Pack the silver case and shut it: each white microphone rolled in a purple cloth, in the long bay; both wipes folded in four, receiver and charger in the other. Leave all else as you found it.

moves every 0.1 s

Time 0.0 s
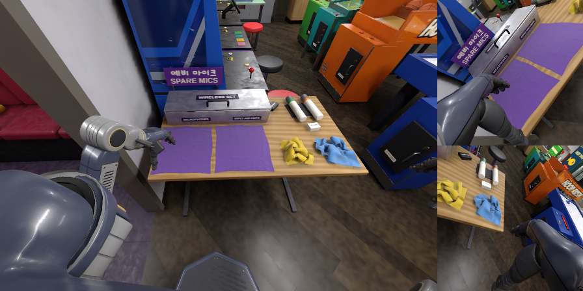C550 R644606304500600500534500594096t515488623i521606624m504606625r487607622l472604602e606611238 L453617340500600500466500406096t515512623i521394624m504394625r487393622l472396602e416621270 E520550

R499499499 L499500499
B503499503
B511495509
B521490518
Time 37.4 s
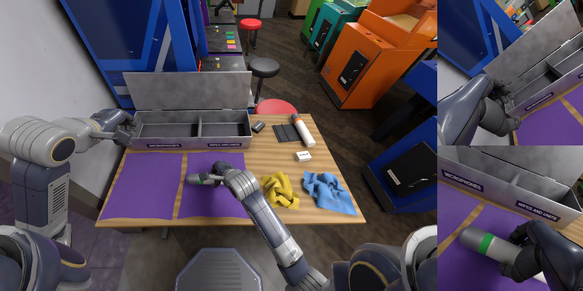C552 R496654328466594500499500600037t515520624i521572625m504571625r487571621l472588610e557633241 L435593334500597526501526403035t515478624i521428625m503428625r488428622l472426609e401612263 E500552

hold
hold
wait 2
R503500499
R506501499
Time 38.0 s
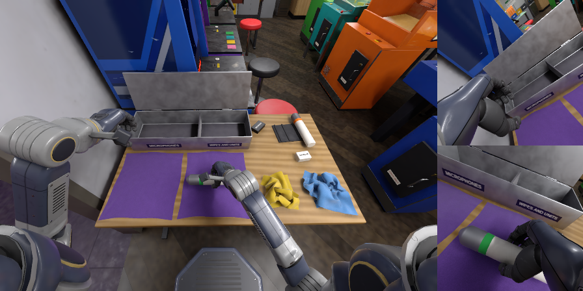C552 R497654328466594499499500600037t515520624i521572625m504571625r487571621l472588610e557633241 L435593334500597526501526403035t515478624i521428625m503428625r488428622l472426609e401612263 E500552

R507502499
R506504499
R504505499
R502504499
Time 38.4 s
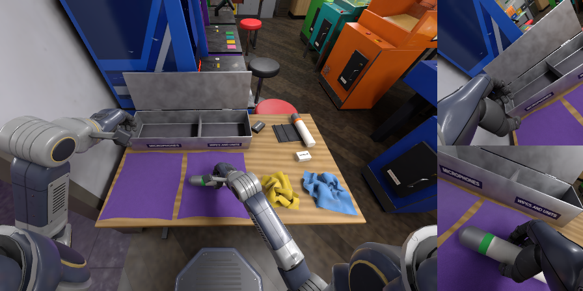C552 R499656328466594499499500600037t515520624i521572625m504571625r487571621l472588610e556633238 L435593334500597526501526403035t515478624i521428625m503428625r488428622l472426609e401612263 E500552

R501503499
R501503499
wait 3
R501499499
R501500499
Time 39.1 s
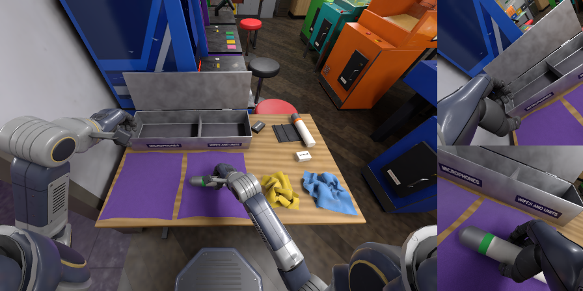C552 R499658328466594499499500600037t515520624i521572625m504571625r487571621l472588610e556632237 L435593334500597526501526403035t515478624i521428625m503428625r488428622l472426609e401612263 E500552

R501501499
Rt501525493i500485496
R501500500
hold
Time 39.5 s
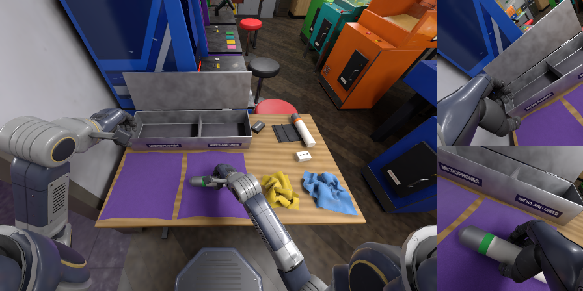C552 R499658328466594499499500600037t515520624i521572625m504571625r487571621l472588610e556632237 L435593334500597526501526403035t515478624i521428625m503428625r488428622l472426609e401612263 E500552

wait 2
Rt500513498i500492499m500496500r500499500
Rt500500501i500499500m500499500r500499500l500501500
Rt500499500i500501500m500501500r500502500
Rt500498500i500503500m500503500r500503500l500503499
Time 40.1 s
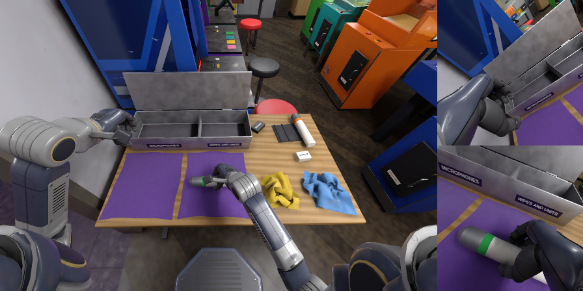C552 R499658328466594499499500600040t515517625i521573625m504572626r487571621l472589609e556632237 L435593334500597526501526403035t515478624i521428625m503428625r488428622l472426609e401612263 E500552

Rt500498499i500504500m500505500r500505500l500504499
Rt500493500i500508500m500509500r500509500l500507497
Rt500494500m500508499r500509500
Rl500503499
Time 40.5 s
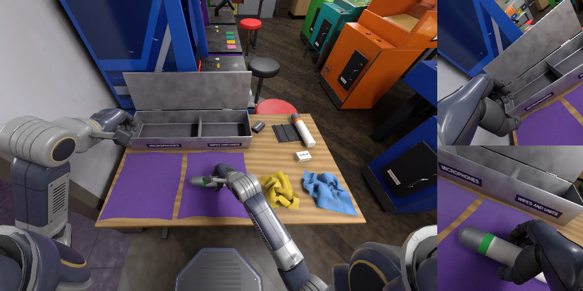C552 R499658328466594499499500600054t515512625i521581625m504580626r487580621l473593608e556632237 L435593334500597526501526403035t515478624i521428625m503428625r488428622l472426609e401612263 E500552

Rl499501500
Rl500499501
Rl500496501
Rl500496501
